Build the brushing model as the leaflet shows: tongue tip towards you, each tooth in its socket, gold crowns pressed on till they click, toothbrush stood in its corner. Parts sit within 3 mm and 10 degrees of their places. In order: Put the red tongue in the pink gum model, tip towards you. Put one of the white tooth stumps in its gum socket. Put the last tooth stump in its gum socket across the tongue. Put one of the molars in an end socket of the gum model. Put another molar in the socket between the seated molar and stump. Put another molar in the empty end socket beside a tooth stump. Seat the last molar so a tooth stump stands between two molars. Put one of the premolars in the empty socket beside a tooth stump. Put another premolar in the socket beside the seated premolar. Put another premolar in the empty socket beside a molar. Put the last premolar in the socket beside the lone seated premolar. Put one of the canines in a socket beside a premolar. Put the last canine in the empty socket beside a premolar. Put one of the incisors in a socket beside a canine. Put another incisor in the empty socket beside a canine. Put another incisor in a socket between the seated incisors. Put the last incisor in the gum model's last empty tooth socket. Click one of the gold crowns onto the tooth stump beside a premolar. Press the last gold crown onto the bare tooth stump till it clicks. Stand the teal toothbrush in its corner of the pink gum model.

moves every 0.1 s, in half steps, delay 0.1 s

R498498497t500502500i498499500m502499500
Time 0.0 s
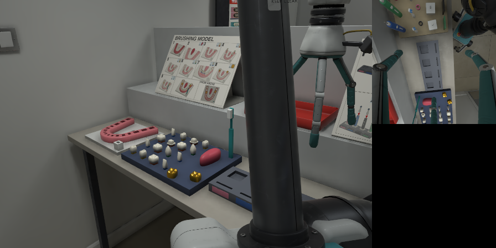C520 R567552387500600500401500484175t500404700i583548700m417548700e635498333

Rt500505500i495497501m505497501
Rt500509501i480488506m520488506
Rt500510502i480488506m520488506
Rt500512502i480488505m520488505
Rt500510501i480489503m520489503
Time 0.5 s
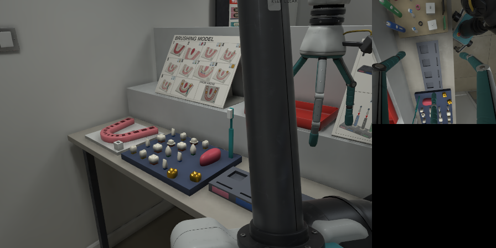C520 R567552387500600500401500484148t500413701i567538704m433538704e635498333

Rt500508500i480489502m520489502
Rt500508500i483491501m517491501
Rt500509499i489493499m511493499
Rt500509499i493496498m507496498
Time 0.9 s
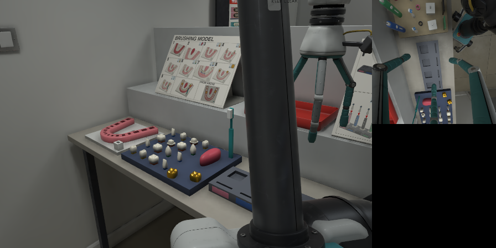C520 R567552387500600500401500484104t500425702i543525708m457525708e635498333

Rt500508499i494496498m506496498
Rt500509499i494497498m506497498
Rt500508499i493496498m507496498
Ri494497497m506497497
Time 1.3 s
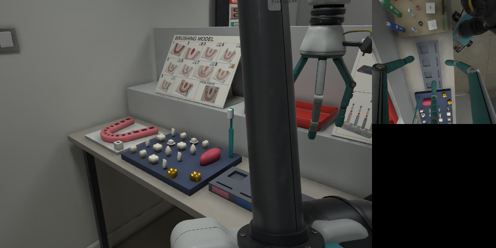C520 R567552387500600500401500484083t500437700i534520705m466520705e635498333

Ri494497497m506497497
Ri495497497m505497497
Ri495497497m505497497
R498496497
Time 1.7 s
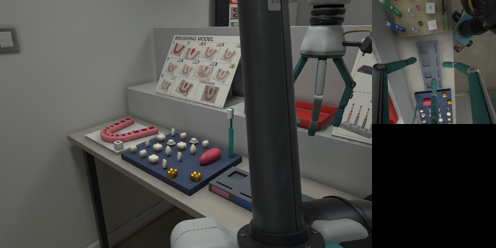C520 R567552387500600500401500484067t500442700i526515702m474515702e635498333

R496496495
hold
hold
hold
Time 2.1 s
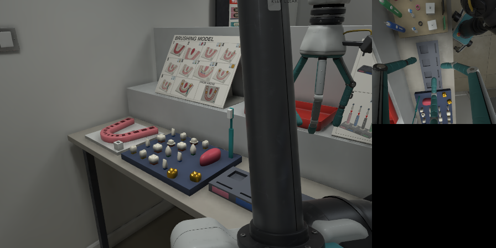C520 R566552387500600500401500484062t500442700i523513699m477513699e635498332

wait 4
Re504494502
R497498500
Re506486501
Re506484501
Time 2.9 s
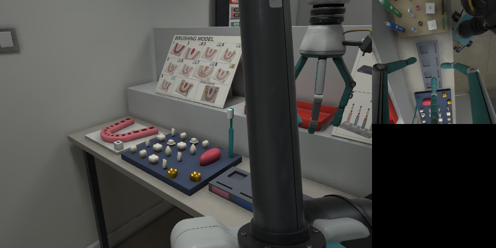C520 R566552387500600500401500484062t500442700i523513699m477513699e635497332

R499500498e507480500
Re507480500
Re507478500
Re507476500
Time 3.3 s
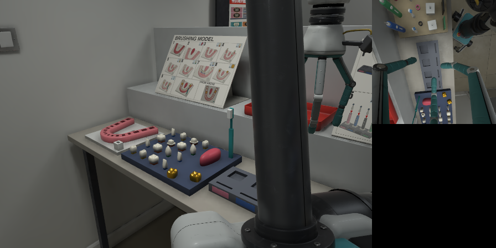C520 R566552387500600500401500484062t500442700i523513699m477513699e635493332

Re507472500
Re507468500
Re506466501
Re506464501
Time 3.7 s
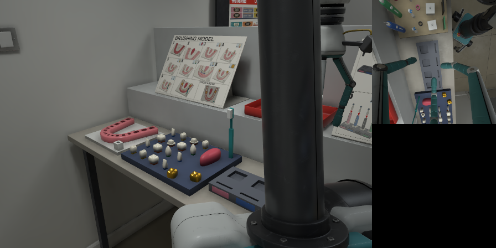C520 R566552387500600500401500484062t500442700i523513699m477513699e636488331

R497500500e506462501
Re506458501
R498500497e504456502
Re504454502
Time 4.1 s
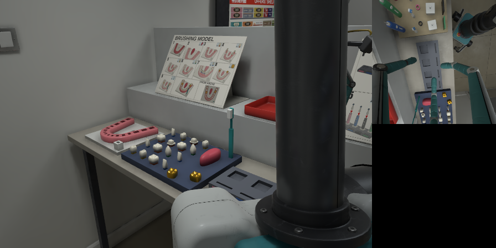C520 R566552387500600500401500484062t500442700i523513699m477513699e636481331

Re504454502
Re504454505
Re502454506
Re502454506
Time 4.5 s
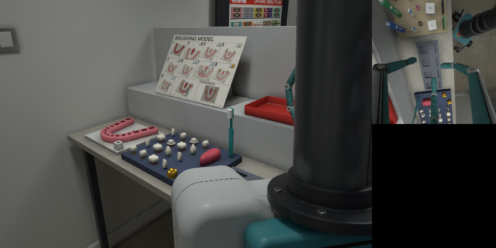C520 R566552387500600500401500484062t500442700i523513699m477513699e635472331

Re502454506
Re501454509
Re503454510
Re501454512
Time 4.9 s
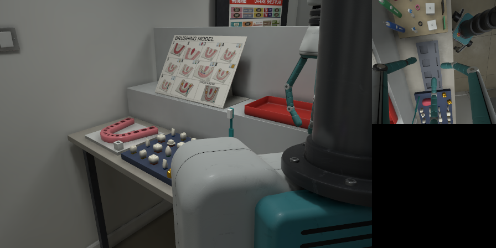C520 R566552387500600500401500484062t500442700i523513699m477513699e635463332

Re501454512
Re499456513
Re501458514
Re501458514
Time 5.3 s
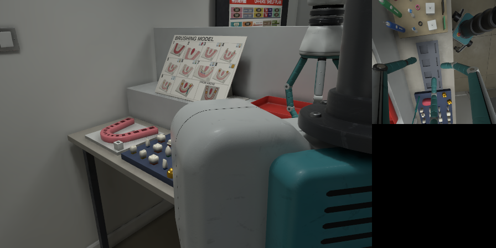C520 R566552387500600500401500484062t500442700i523513699m477513699e634455334

Re499458516
Re499458516
Re499460518
Re499460518
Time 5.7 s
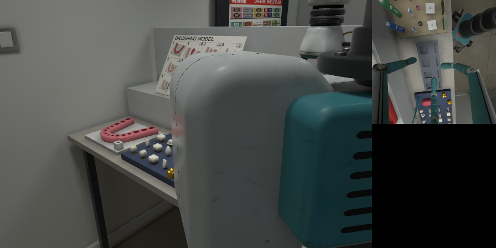C520 R566552387500600500401500484062t500442700i523513699m477513699e632447337

R498496497e500460520
Re498460521
Re496460522
Re496462522
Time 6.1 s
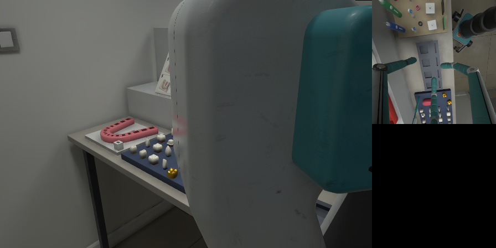C520 R566552387500600500401500484062t500442700i523513699m477513699e631439341

Re496464522
Re496464522
Re496464525
Re494464526
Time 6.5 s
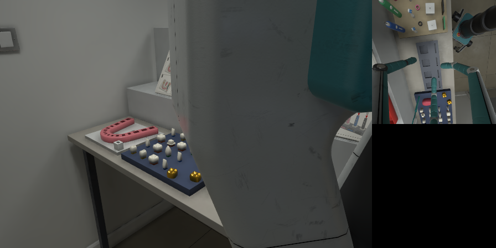C520 R566552387500600500401500484062t500442700i523513699m477513699e629432345

Re494464526
Re494466526
Re494468526
R499496498e494470526
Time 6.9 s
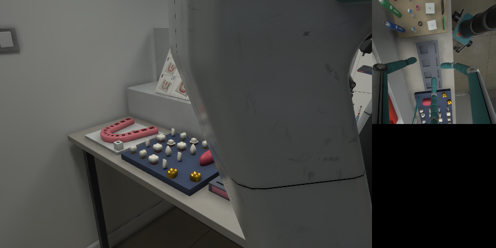C520 R566552387500600500401500484062t500442700i523513699m477513699e626426349

Re494472526
Re496476522
R498496497e497480520
Re497484517
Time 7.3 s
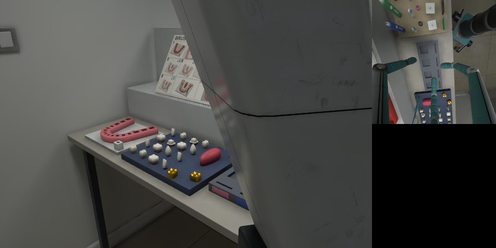C520 R566552387500600500401500484062t500442700i523513699m477513699e624420354

Re498486514
Re499488513
hold
Re501494509
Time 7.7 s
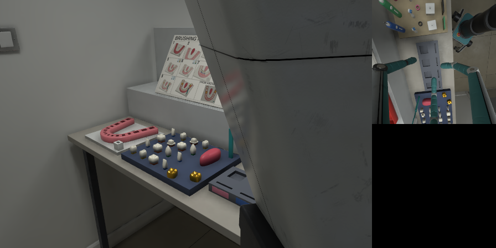C520 R566552387500600500401500484062t500442700i523513699m477513699e622417357

hold
Re503496508
hold
hold
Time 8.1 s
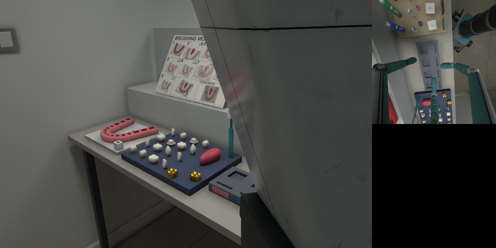C520 R566552387500600500401500484062t500442700i523513699m477513699e622416359

hold
hold
hold
B502503499
B505508497
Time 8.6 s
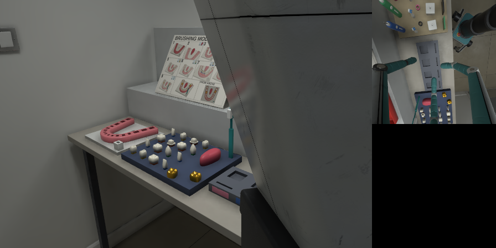C520 R566552387500600500401500484062t500442700i523513699m477513699e621415359

B508513495
B512517493
B515521491
B518526489
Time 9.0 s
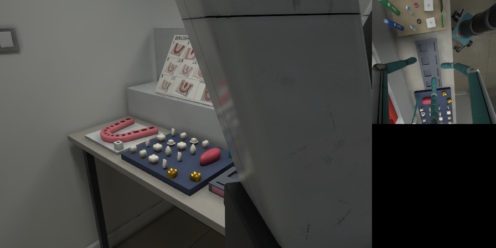C520 R563552389500600500401500485062t500442700i523513699m477513699e616415361

B520530487
B523533486
B526537485
B529540483
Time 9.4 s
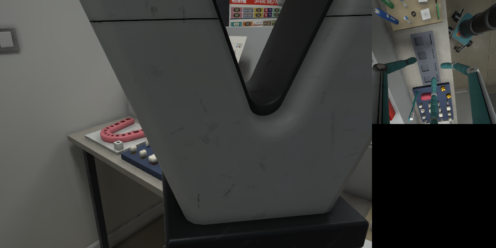C520 R552552394500600500401500489062t500442700i523513699m477513699e605415364

B531544481
B533547480
B535550479
B537552478
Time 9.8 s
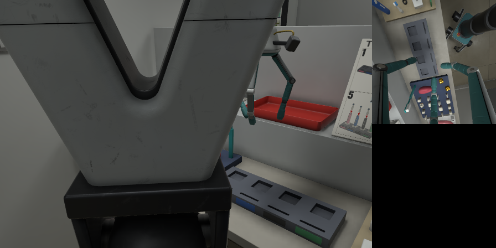C520 R538552403500600500400500495062t500442700i523513699m477513699e588415370

B539554477
B540555477
B540557476
B541558475
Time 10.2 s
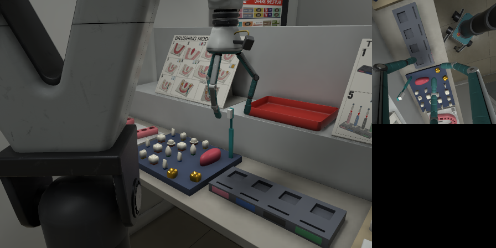C520 R520552416500600500400500502062t500442700i523513699m477513699e568415379

B542559475
B543559475
B542560475
B542559475
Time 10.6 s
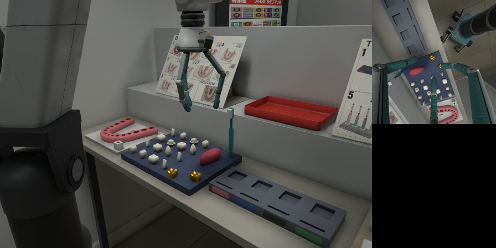C520 R502552430500600500400500510062t500442700i523513699m477513699e547415389

B542558476
B541557476
B539556476
B538554477
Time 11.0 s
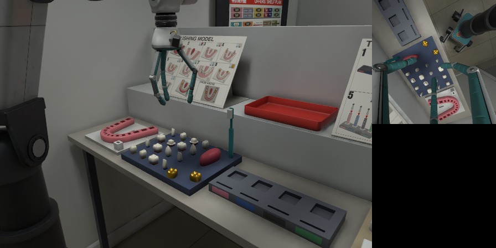C520 R484552446500600500401500517062t500442700i523513699m477513699e527415402

B537552478
B535550479
B533547480
B531544482
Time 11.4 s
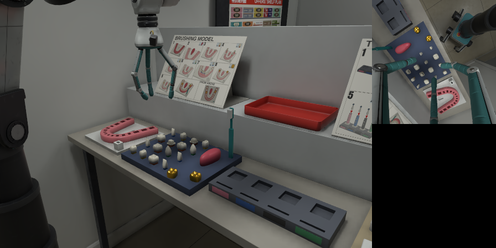C520 R470552462500600500403500524062t500442700i523513699m477513699e510415414

B529541483
B527537484
B524534486
B520530488
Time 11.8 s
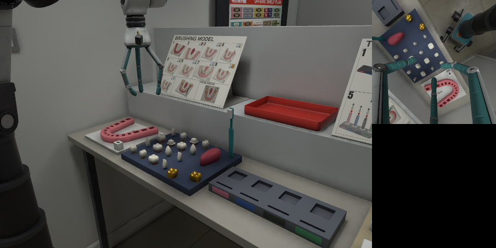C520 R460552475500600500404500529062t500442700i523513699m477513699e498415425

B517526489
B515521491
B512517493
B509512495
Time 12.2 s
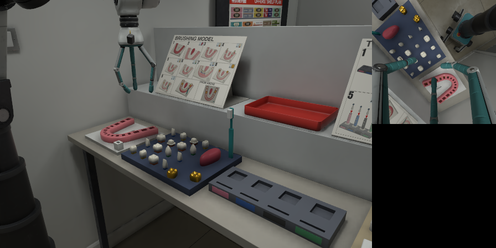C520 R453552483500600500405500532062t500442700i523513699m477513699e490415432

B505508497
hold
hold
hold
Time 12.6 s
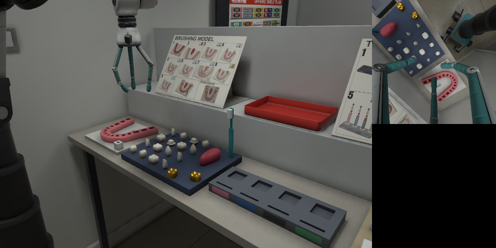C520 R452552486500600500406500533062t500442700i523513699m477513699e487415434

hold
hold
hold
hold
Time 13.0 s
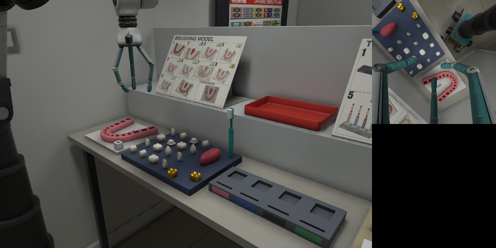C520 R452552485500600500406500533062t500442700i523513699m477513699e487415434

hold
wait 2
R499496498
R506494498500502497500
R516490495
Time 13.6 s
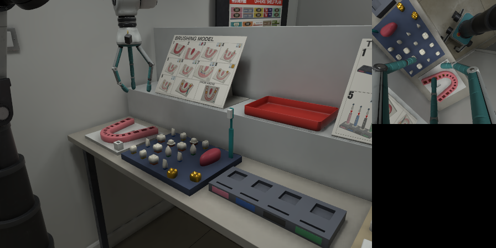C520 R452552485500600500406500533062t500442700i523513699m477513699e487415434

R530486493502506496500
R543480491503508493500
R555474487504510492500
R565468485505512489500
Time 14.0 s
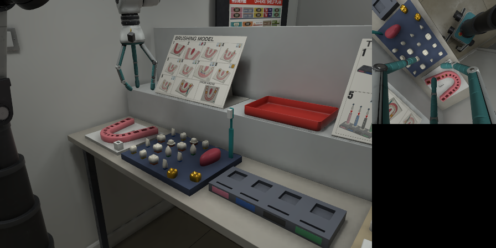C520 R457550485502600501407501536062t500442700i523513699m477513699e487414431

R575466478505514489500
R582464473503516488500
R586462465505518489500e517500411
R589460460505520489500e518504403
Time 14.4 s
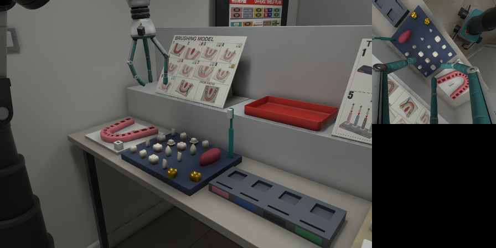C520 R469545482507600503410505543062t500442700i523513699m477513699e489412420

R589462453503522490500e519512397
R586464445503522490500e515516395
R581470441503522493500e514524393
R574476439504522495500e514530393
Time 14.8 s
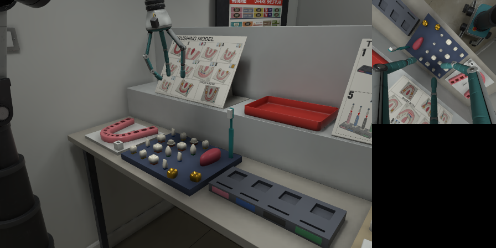C520 R485539475513599505416508554062t500442700i523513699m477513699e492413403

R567482436503522498500e515540395
R559490435502520499500e515550398
R547500436501518502500e516560402
R537508439501518504500e517570411
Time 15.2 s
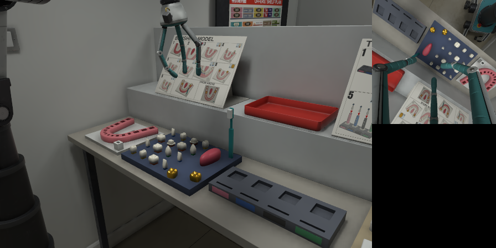C520 R498536465515599505423508564062t500442700i523513699m477513699e494418385

R527516446501516504500e517576418
R518524453500512507500e518582430
R507530463499508508500e520586439
R500532470499506508500e519588451
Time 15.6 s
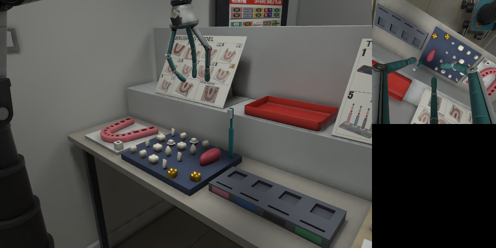C520 R504538455512599505429504571062t500442700i523513699m477513699e497430370

R492534479499504508500e519590461
R486534488499500508500e519588471
R482534496499498508500e519584481
R480532502496496508500e520576493
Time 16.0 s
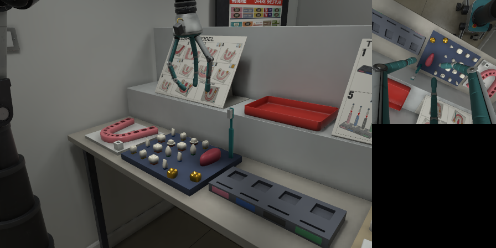C520 R503544451506600505431501572062t500442700i523513699m477513699e500444363

R479530508497494507500e518574504
R477528512496492505500e517564507
R476524515496490505500e517558513
R477520516497490502500e515548517
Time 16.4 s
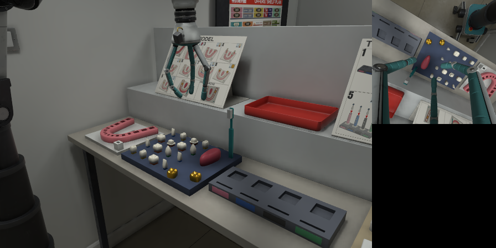C520 R500550452502600504429499570062t500442700i523513699m477513699e503457363

R479516518497492502500e513542515
R480512517496492501500e512534521
R483508515497492500500e510528520
R486506515497492500500e509524516
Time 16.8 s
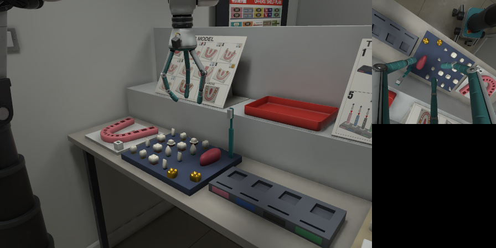C520 R497553454500600502425499567062t500442700i523513699m477513699e506465366

R488504511
R490502510500494500500
R492500506
hold
